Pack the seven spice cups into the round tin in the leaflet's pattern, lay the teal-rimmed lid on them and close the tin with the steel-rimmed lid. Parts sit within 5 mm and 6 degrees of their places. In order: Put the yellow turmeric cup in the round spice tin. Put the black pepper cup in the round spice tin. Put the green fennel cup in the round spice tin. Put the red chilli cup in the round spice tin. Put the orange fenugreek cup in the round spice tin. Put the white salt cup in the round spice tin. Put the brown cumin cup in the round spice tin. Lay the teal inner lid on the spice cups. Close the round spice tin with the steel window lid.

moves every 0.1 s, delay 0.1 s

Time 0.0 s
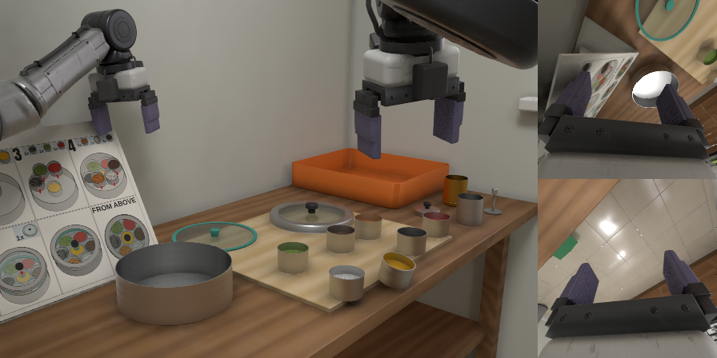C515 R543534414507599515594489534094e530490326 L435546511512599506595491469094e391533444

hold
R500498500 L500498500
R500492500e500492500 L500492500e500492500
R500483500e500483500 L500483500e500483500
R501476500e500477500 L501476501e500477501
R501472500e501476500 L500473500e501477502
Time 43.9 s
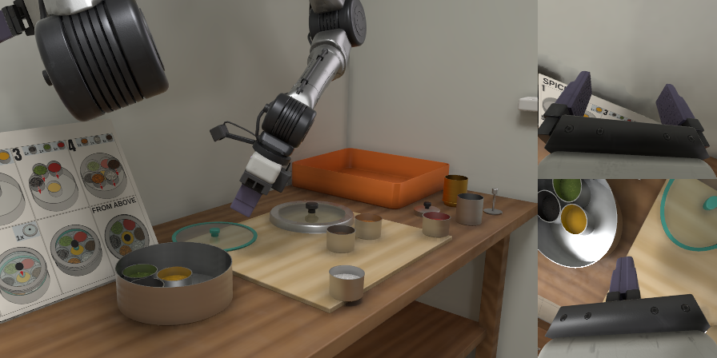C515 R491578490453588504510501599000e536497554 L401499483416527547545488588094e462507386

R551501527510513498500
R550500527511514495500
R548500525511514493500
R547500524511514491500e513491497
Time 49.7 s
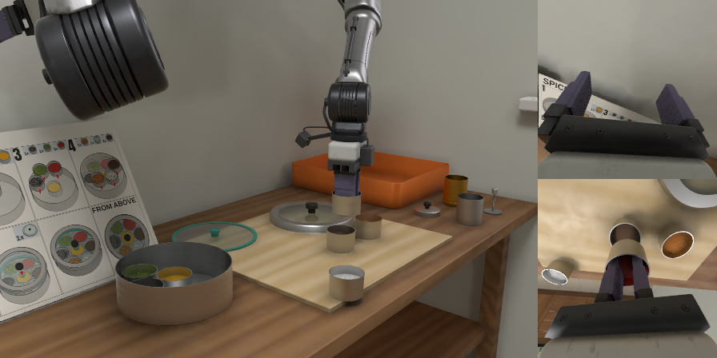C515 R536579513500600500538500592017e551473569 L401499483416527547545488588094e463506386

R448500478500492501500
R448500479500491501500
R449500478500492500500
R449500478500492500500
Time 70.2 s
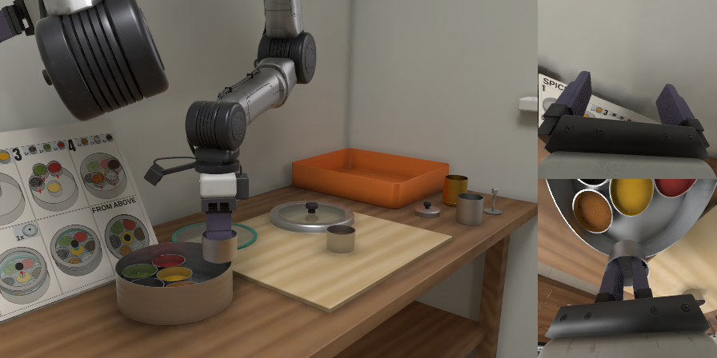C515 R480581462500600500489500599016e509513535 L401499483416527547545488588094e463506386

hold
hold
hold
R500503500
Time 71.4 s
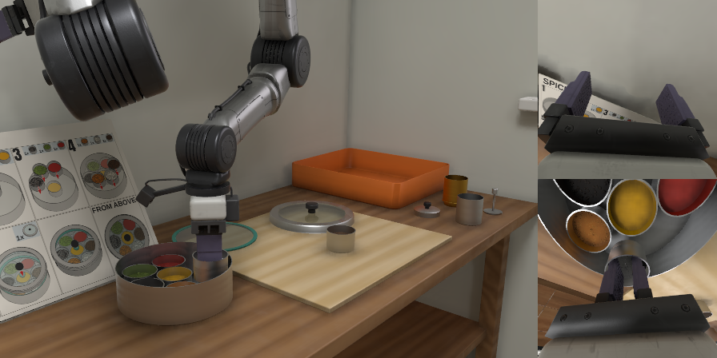C515 R477591462500600500490500599016e507514532 L401499483416527547545488588094e463506386

R500516499
R500515500
R500512501
R500509500
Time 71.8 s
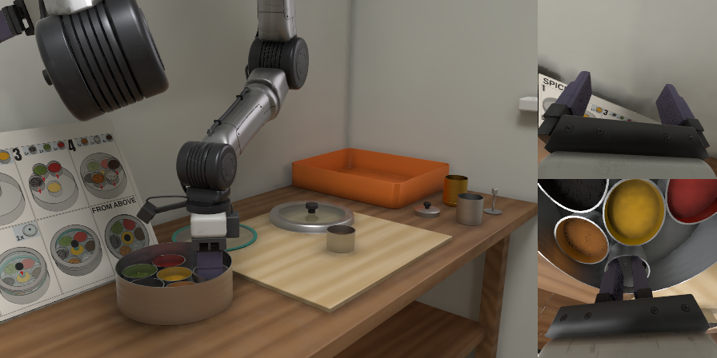C515 R477598462500600500490500599016e506515530 L401499483416527547545488588094e463506386

R500506500
hold
R500501500
R500501500500501500497
hold
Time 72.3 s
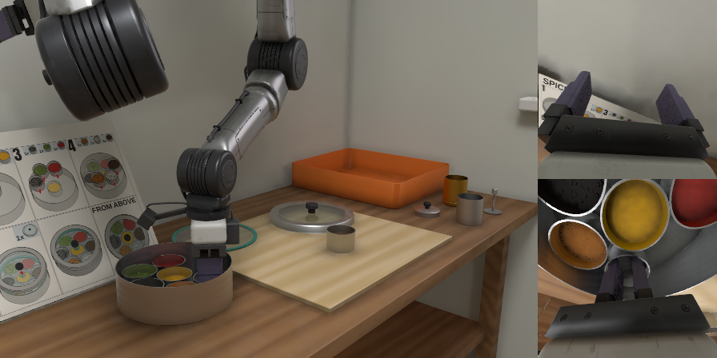C515 R477600462500600500490500599016e505515529 L401499483416527547545488588094e463506386

hold
hold
hold
hold
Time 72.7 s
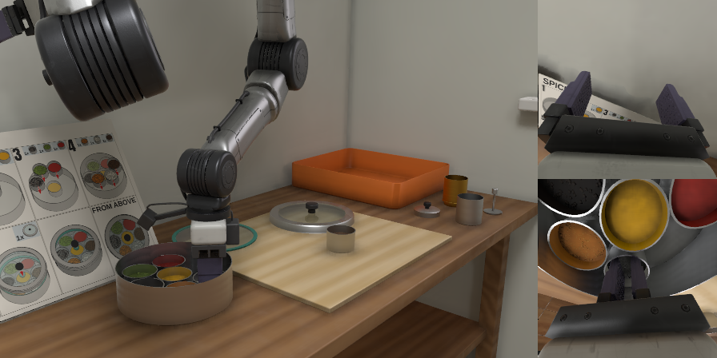C515 R477600462500600500491500600013e505515529 L401499483416527547545488588094e463506386

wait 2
R500494501500500500487
R500487501
R500482500
R501478500
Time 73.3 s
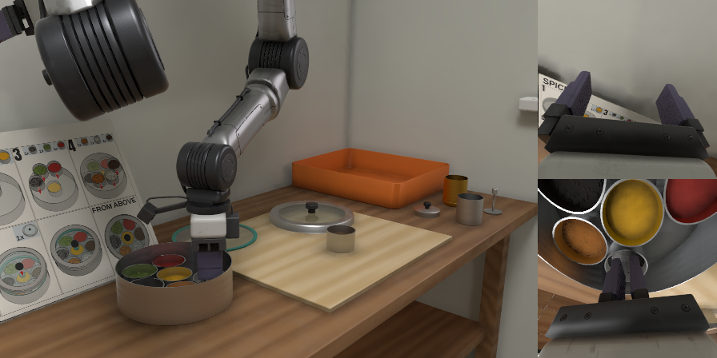C515 R477596462500600500491500600006e506515530 L401499483416527547545488588094e463506386

R503468502500500502500
R507461507500501505500
R515467515499503510500
R523480522498504515500
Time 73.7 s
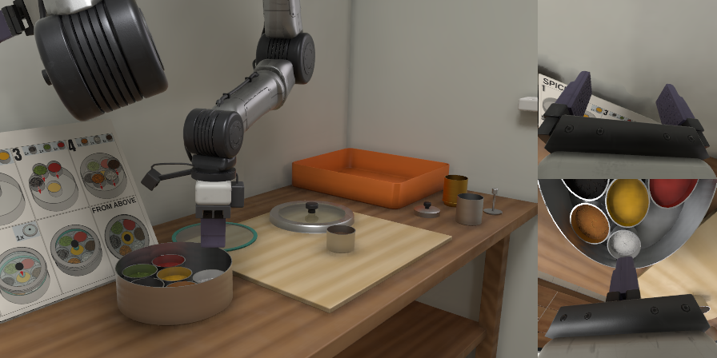C515 R479582464495600499491501600000e509513536 L401499483416527547545488588094e462506386

R527491526498505518500
R528496526498505518500
R530499528498506517500
R533500531498507515500
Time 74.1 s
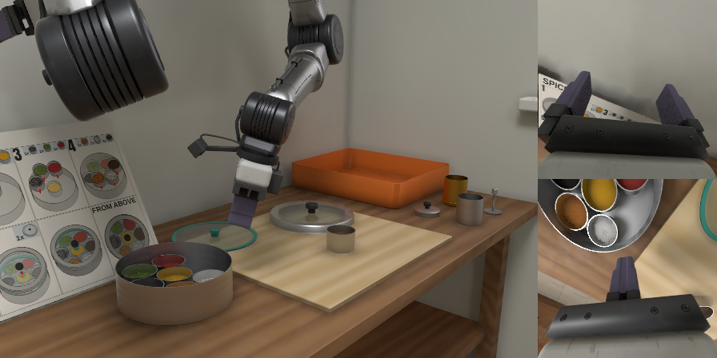C515 R490579474471596497498502600000e525505547 L401499483416527547545488588094e462506386

R537502534498509511500
R539504535498510506500
R541506535498511499500
R541507535497512494500
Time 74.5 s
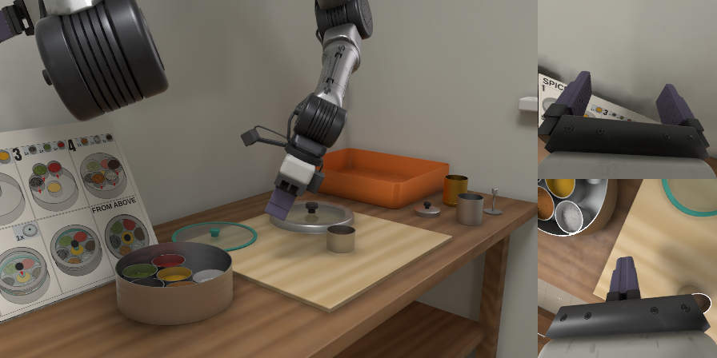C515 R506580489458591499511506599000e540494555 L401499483416527547545488588094e462506386

R539508534497512490500e511479517
R538509532498512487500
R534508528498511485500
R532508525497510484500
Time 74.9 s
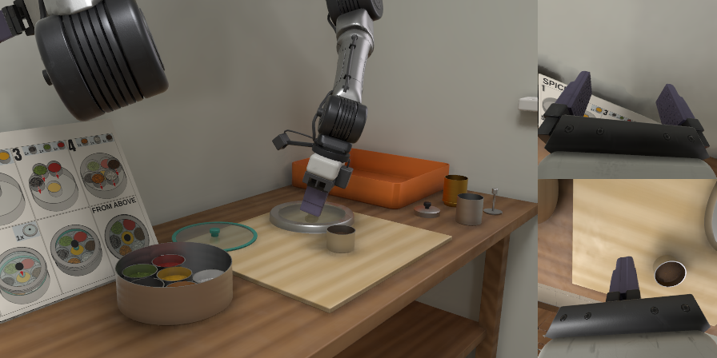C515 R522583503473596502529506595000e546485561 L401499483416527547545488588094e462506386

R530507524497510485500
R528507522498509486500
R522505516498507488500
R514503511499505492500
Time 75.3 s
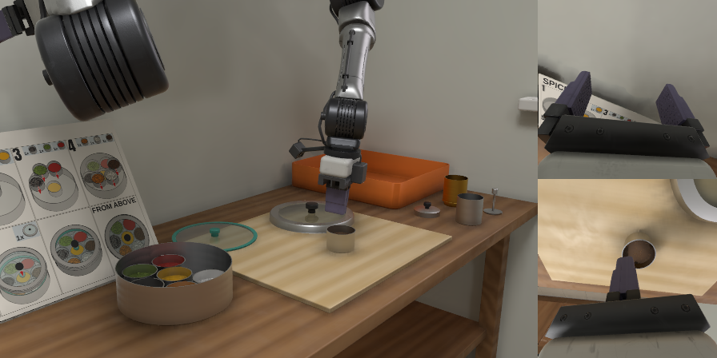C515 R534586512494600501543502590000e547480566 L401499483416527547545488588094e463506386

R507501505499502496500
hold
hold
R499500500
R499502500
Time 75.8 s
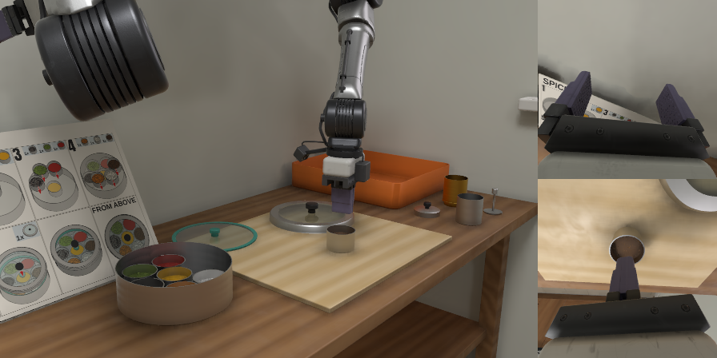C515 R537587514500600499546501589000e547478567 L401499483416527547545488588094e463506386

R499509500
R499517500
R499520500
R500519500501500499519
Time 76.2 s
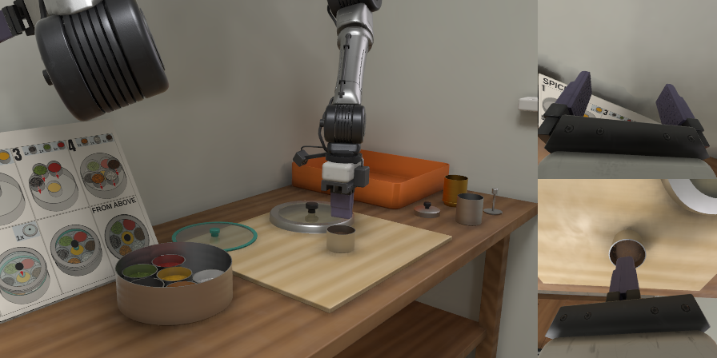C515 R536590514499600499546501589000e546481566 L401499483416527547545488588094e463506386

R500517500
R500514500500500500500
R500508500
hold
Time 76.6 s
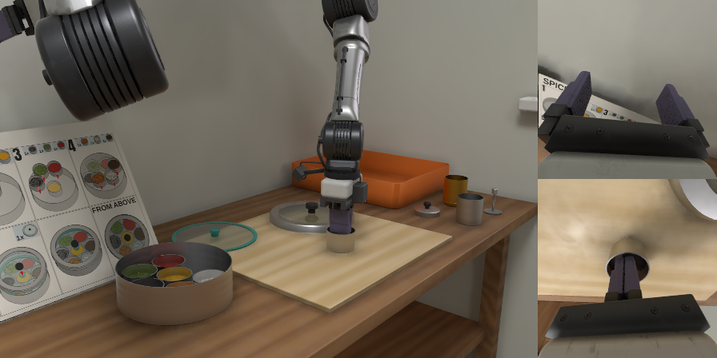C515 R536598514500600500546500589005e543486563 L401499483416527547545488588094e463506386

hold
hold
hold
R500498500
R500492501
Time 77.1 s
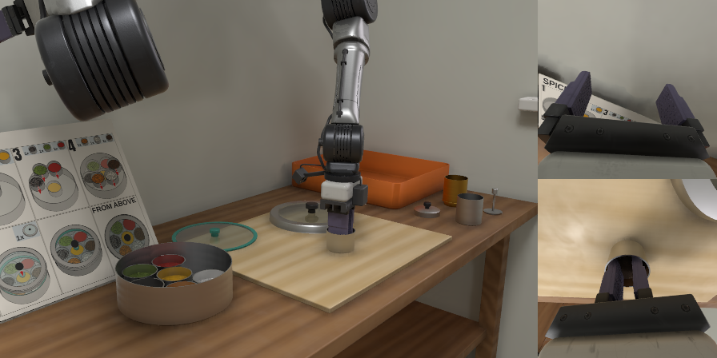C515 R536598514500600500546500589017e543486562 L401499483416527547545488588094e463506386

R501484501
R501479500
R500479500
R499487500
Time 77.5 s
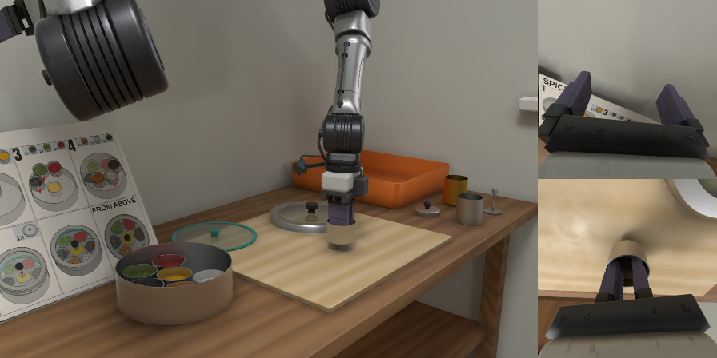C515 R537592514500600500546500589017e545482565 L401499483416527547545488588094e463506386

hold
hold
hold
hold
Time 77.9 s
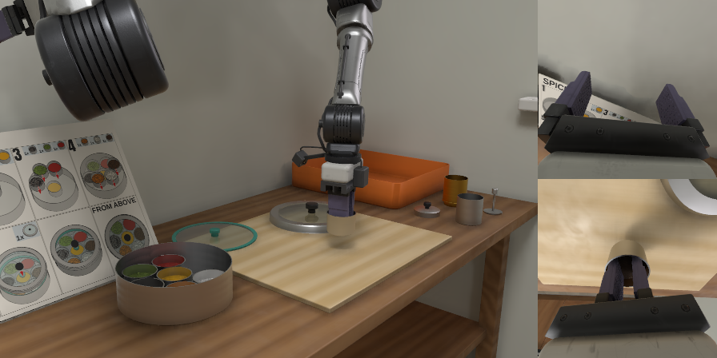C515 R536589514500600500546500589017e546480566 L401499483416527547545488588094e463506386

R498489498
R493479495500498500500
R479475488500495500500e493497508
R464479480500492500500
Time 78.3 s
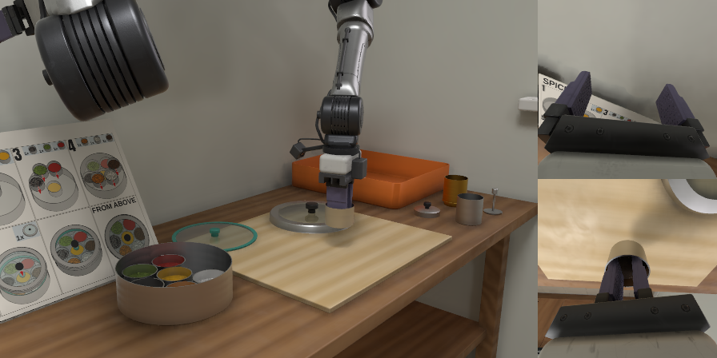C515 R535584513500600500544500590017e547478567 L401499483416527547545488588094e463506386

R454487473500490500500
R454495472500489500500
R452499471500488500500
R450500472500488500500
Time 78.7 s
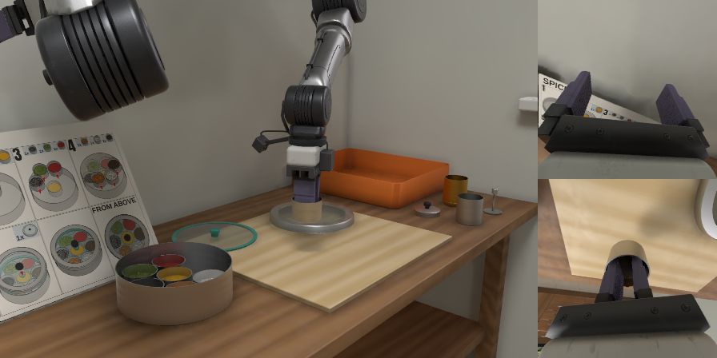C515 R516579502500600500530500595017e538485567 L401499483416527547545488588094e463506386

R451500471500489500500
R451501472500489500500
R451502472500489500500
R451503472500490500500
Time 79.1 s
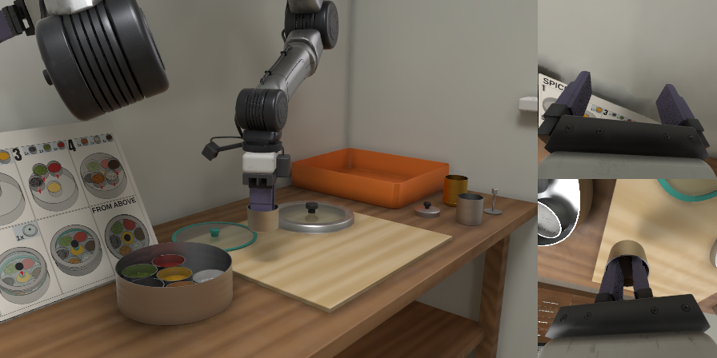C515 R495579490500600500514500599017e523497561 L401499483416527547545488588094e463506386

R453504472500491500500
R456505473500491500500
R464504479500493500500
R476503486499496500500
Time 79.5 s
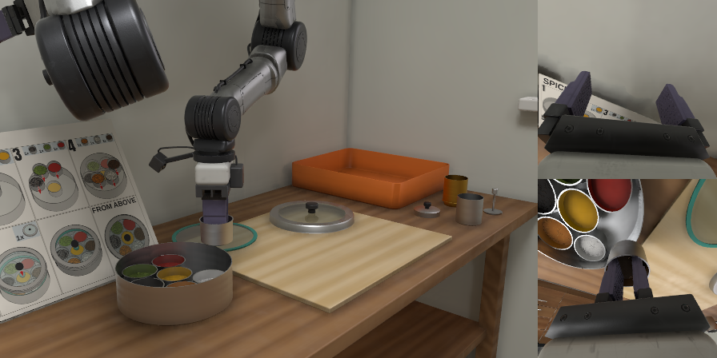C515 R476581478500600500500500600017e506507551 L401499483416527547545488588094e463506386

R489502494500498500500
R496501498
hold
hold
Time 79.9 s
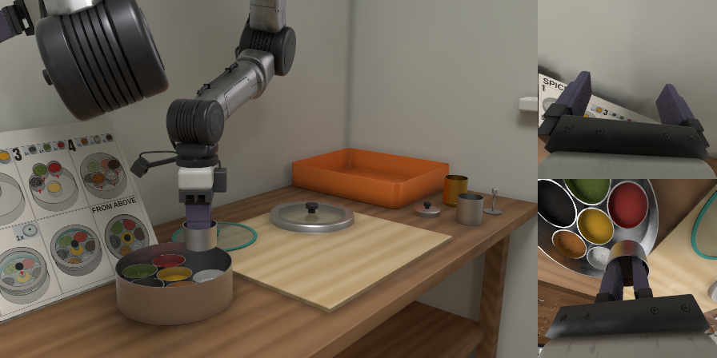C515 R471582476500600500497500600017e500509547 L401499483416527547545488588094e463506386

R501503501
R501507501
R501510501
R501511500
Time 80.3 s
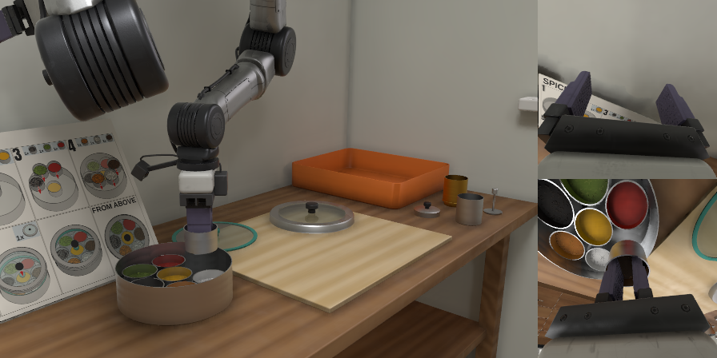C515 R472584476500600500498500600017e500509547 L401499483416527547545488588094e463506386

R501512501
R500512501
R500514501
R500516500
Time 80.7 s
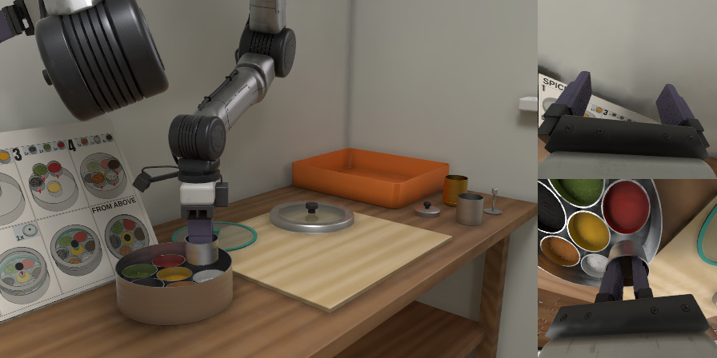C515 R472589476500600500498500600017e500510546 L401499483416527547545488588094e463506386

R500516499
R500516499
R500515500
R500512501
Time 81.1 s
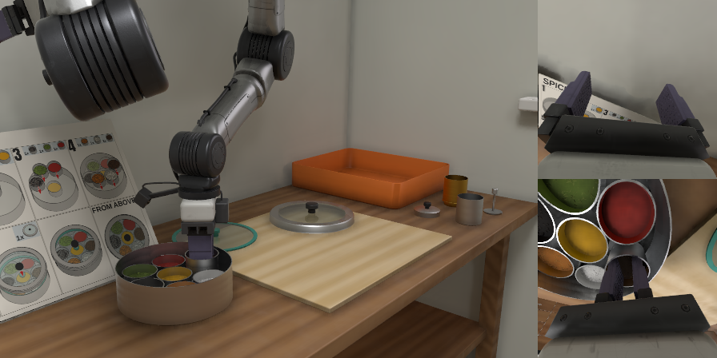C515 R472596476500600500498500600017e499511543 L401499483416527547545488588094e463506386

R500508500
R500505500
R500503500
hold
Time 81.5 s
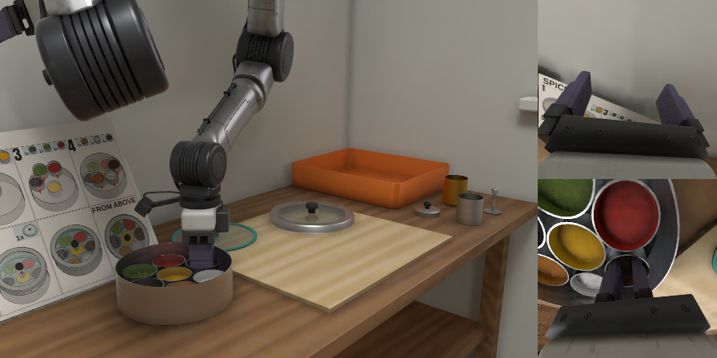C515 R472600476500600500498500600017e499512541 L401499483416527547545488588094e463506386

hold
R500501500500500500497
hold
hold
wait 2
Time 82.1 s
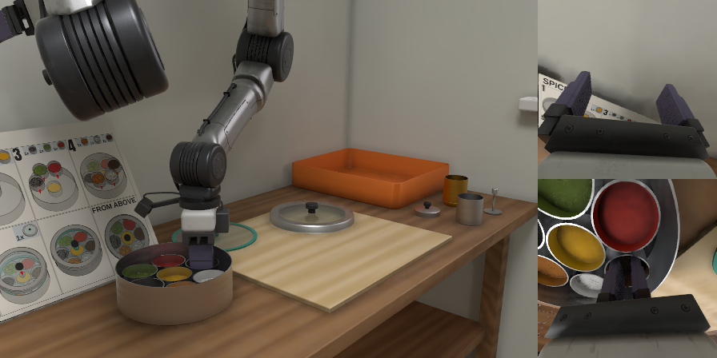C515 R472600476500600500498500600014e499512541 L401499483416527547545488588094e463506386

hold
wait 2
R500494500500500500486
R500487500
R500482501
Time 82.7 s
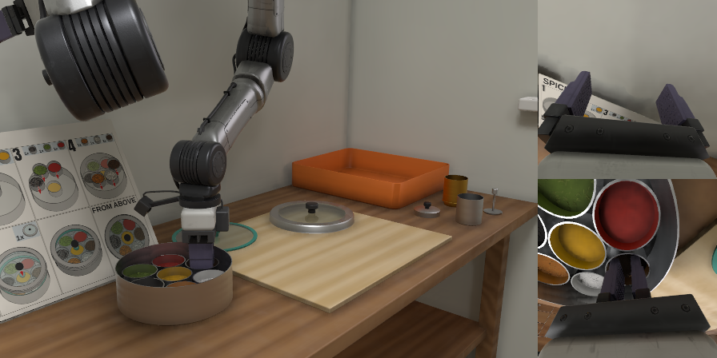C515 R472598476500600500498500600014e499512541 L401499483416527547545488588094e463506386

R500478501
R500469504500500502500
R501461509500501504539
R501467524501503509500
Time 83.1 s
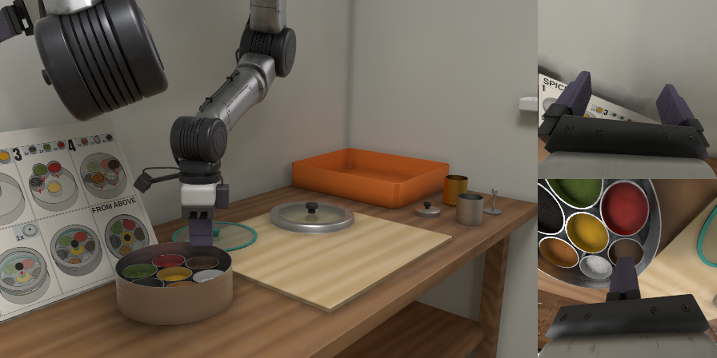C515 R472587477498600500498500600000e500510546 L401499483416527547545488588094e462506386

R501479539501505514500
R502490548502506516500
R502497549502507517500
R502502549502506517500
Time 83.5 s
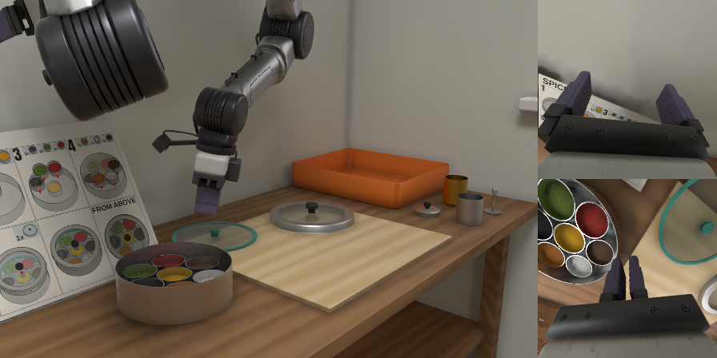C515 R472579493479598503505498600014e510501559 L401499483416527547545487588094e462506386

R503505551501506517500
R503509553501506517500
R503512552502505515500
R503513550502505514500
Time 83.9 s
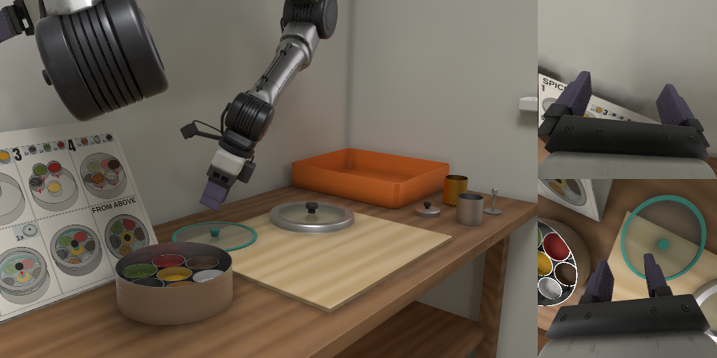C515 R473582515457590507514499599046e523491568 L401499483416527547545488588094e462506386

R503514547501504512500
R504513536501503509500
R502509524501502506500
R501505511
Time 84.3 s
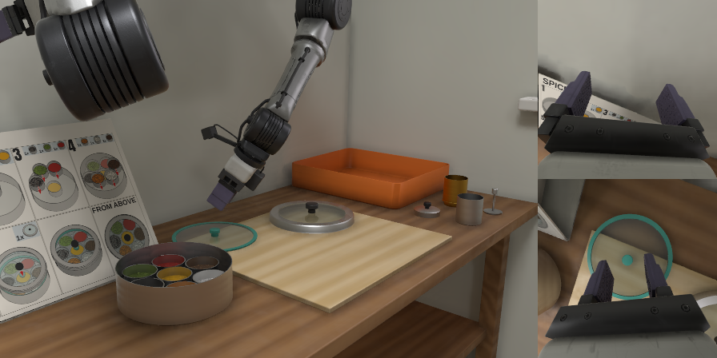C515 R474587532444582511520500598046e530486570 L401499483416527547545488588094e462506386

hold
hold
hold
hold
R497506498500500501500
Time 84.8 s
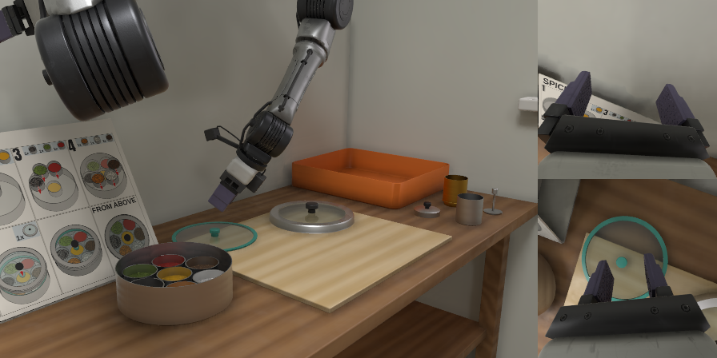C515 R474588534443581512520500598046e531486570 L401499483416527547545488588094e463506386

R494514495e490511494
R492521492
R491523493
R494520494500499500500
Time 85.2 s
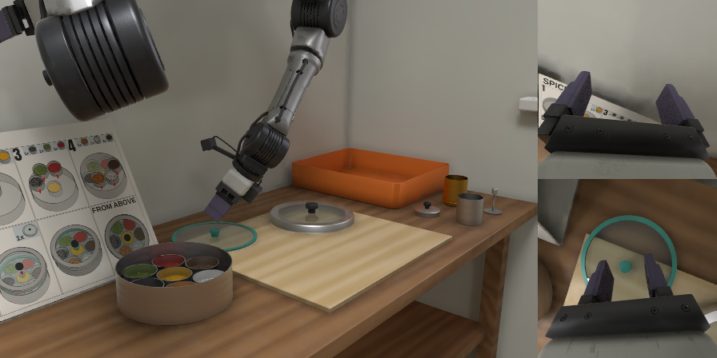C515 R472594532442581512520500598046e528490567 L401499483416527547545488588094e463506386

R495515497
R496511500
R496509501
R498506501
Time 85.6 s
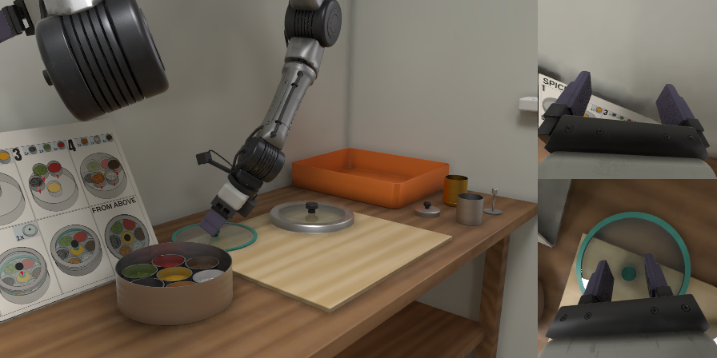C515 R470600531442580511519500598046e524495563 L401499483416527547545488588094e463506386

hold
hold
R500500499500500499465
hold
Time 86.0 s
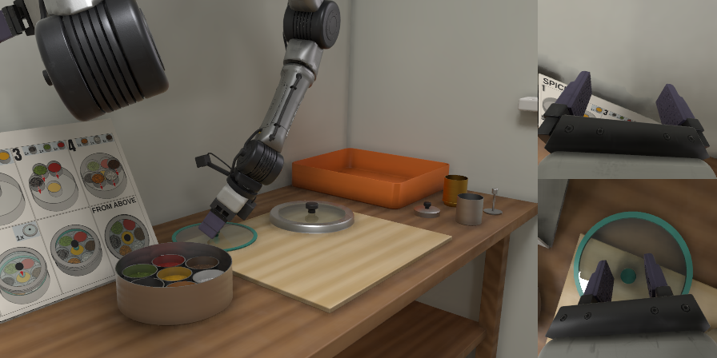C515 R469601531442581511519500598046e524496562 L401499483416527547545488588094e463506386

R499500500500500500500
hold
hold
hold
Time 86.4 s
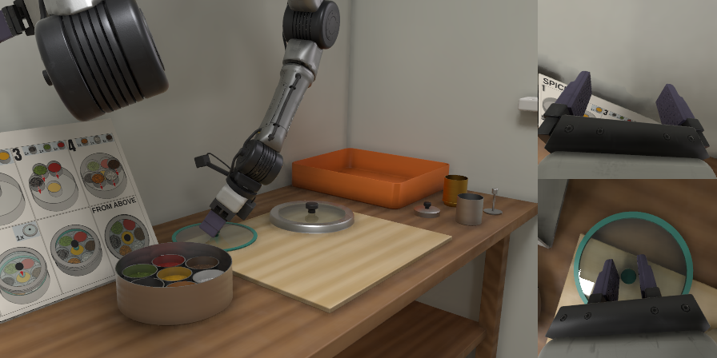C515 R469601531442581511519500598024e523496562 L401499483416527547545488588094e463506386

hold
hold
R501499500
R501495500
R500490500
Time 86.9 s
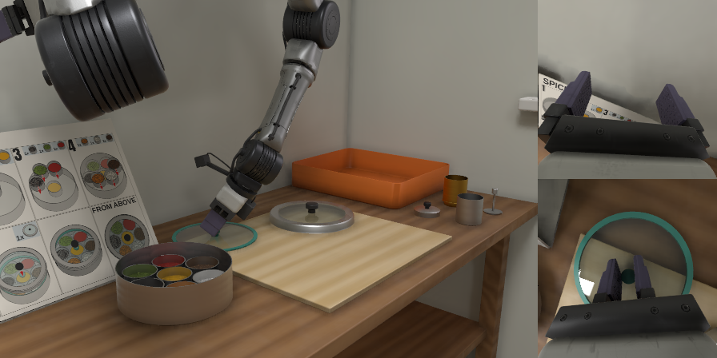C515 R469601531442581511519500598021e523496562 L401499483416527547545488588094e463506386

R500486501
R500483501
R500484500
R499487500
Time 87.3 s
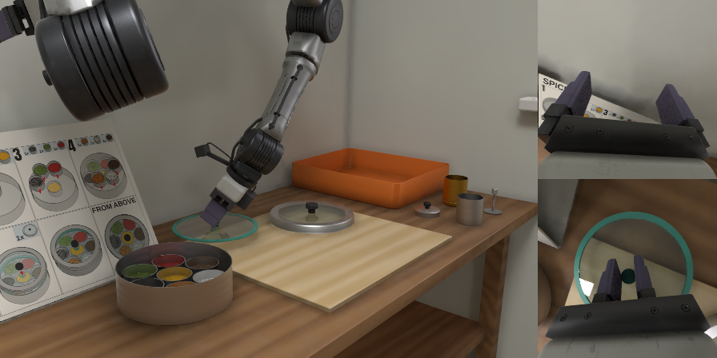C515 R469595531442581511519500598022e525493565 L401499483416527547545488588094e463506386

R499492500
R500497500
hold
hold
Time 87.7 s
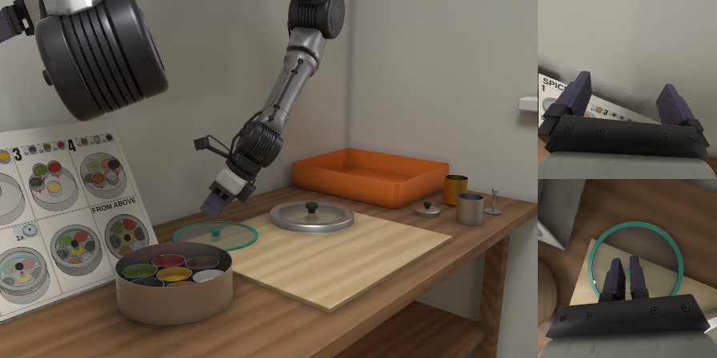C515 R469592531442581511519500598011e526491567 L401499483416527547545488588094e463506386

hold
hold
R500500500500500500535
hold
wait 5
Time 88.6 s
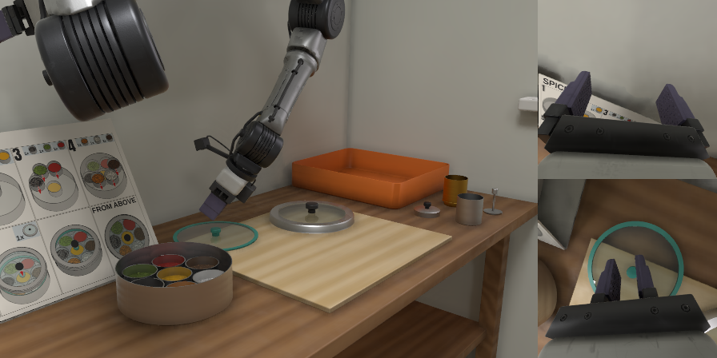C515 R469592531442581511519500598029e526491567 L401499483416527547545488588094e463506386

hold
hold
hold
R502503500
R505510501500500501500
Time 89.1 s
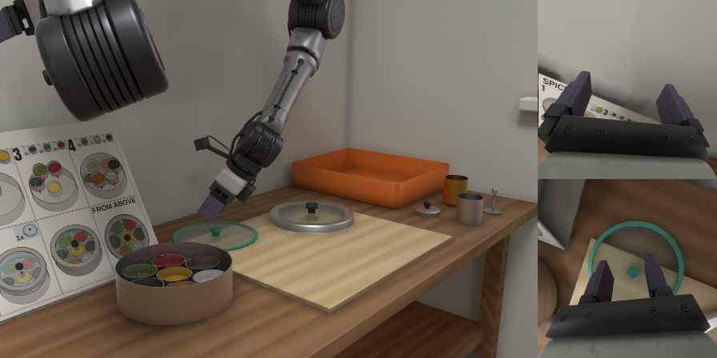C515 R469592531442581511519500598046e526491567 L401499483416527547545488588094e463506386

R506515501
R503516501
R499514501
R497512501
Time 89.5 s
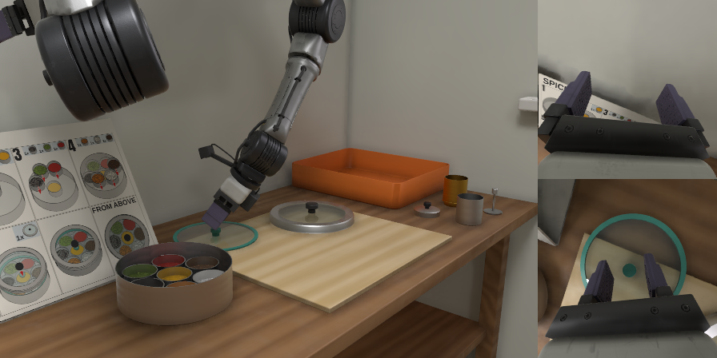C515 R471598532441580511519500598046e526494564 L401499483416527547545488588094e463506386

R497509501
hold
hold
R500500500500500501465
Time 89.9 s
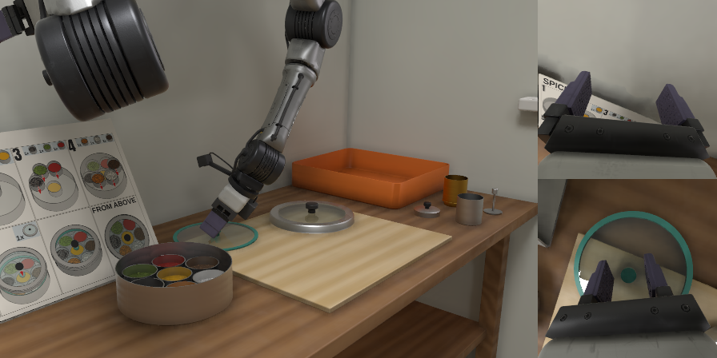C515 R470601532441580511519500598046e525496562 L401499483416527547545488588094e463506386

hold
hold
hold
hold
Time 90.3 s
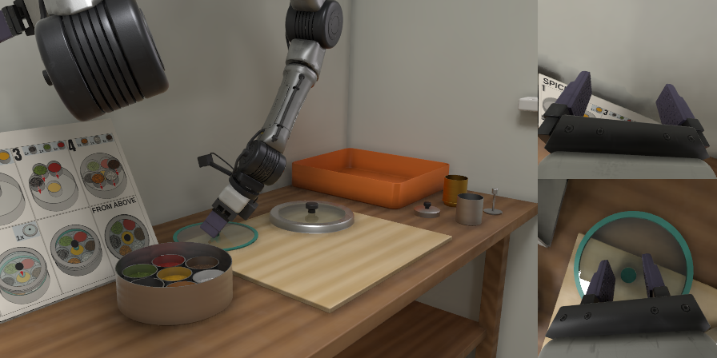C515 R470601532441580511519500598037e525496562 L401499483416527547545488588094e463506386

hold
hold
hold
R500499500
R500496500
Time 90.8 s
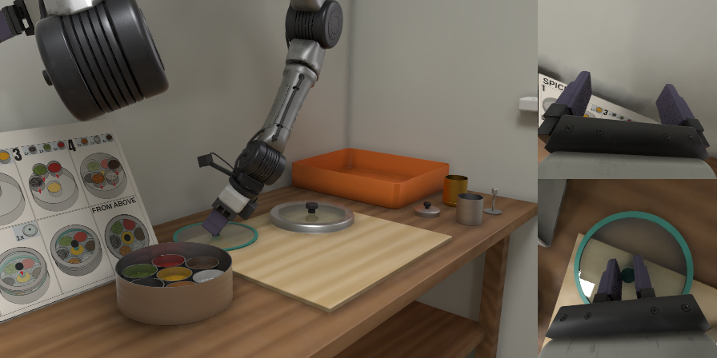C515 R470601532441580511519500598021e525496562 L401499483416527547545488588094e463506386

R500491500
R500486501500500499500
R500483501
R500484500500500499500
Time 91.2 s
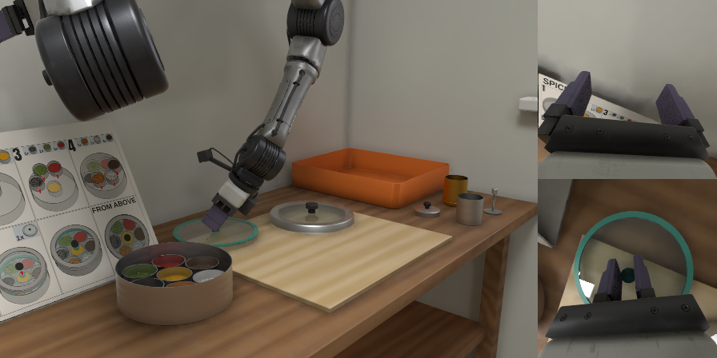C515 R470598532441580511519500598021e526494564 L401499483416527547545488588094e463506386

R501487499
R500492499
hold
hold
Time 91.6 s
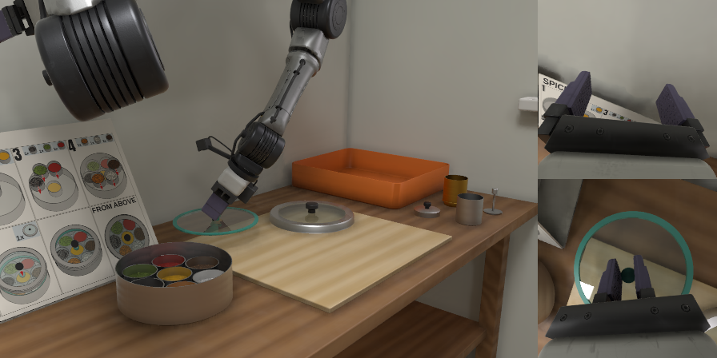C515 R470592532442581511519500598021e527491567 L401499483416527547545488588094e463506386

hold
R500489499
R500478496
R501469486500499500500
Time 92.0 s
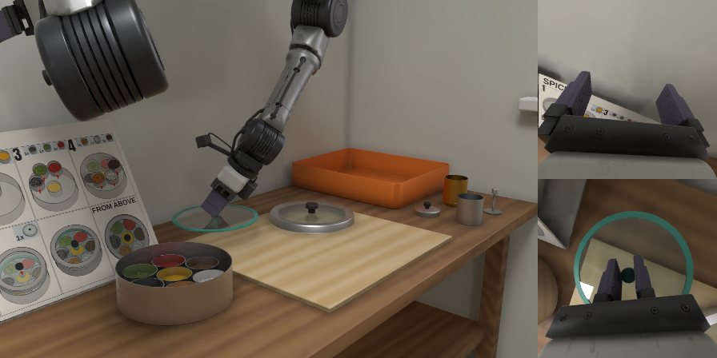C515 R470589531442581511519500598021e528490567 L401499483416527547545488588094e463507386

R501467473501497501500
R500474458501495501500e500503497
R500485450500495501500
R497494446499494501500
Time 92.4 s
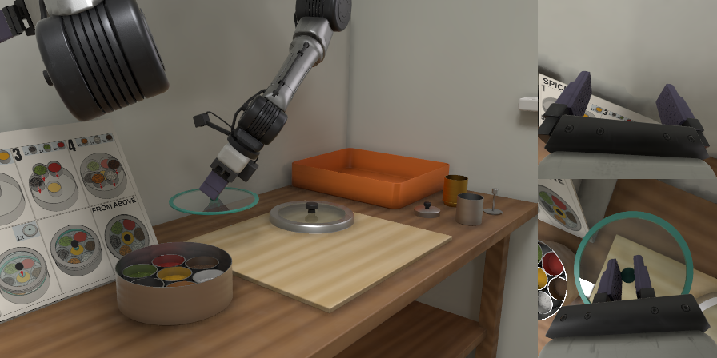C515 R470578519441580509514499599021e530488569 L401499483416527547545488588094e462506386

R496499445500494500500
R493501445500494500500
R490501445500494500500
R488501446500494500500
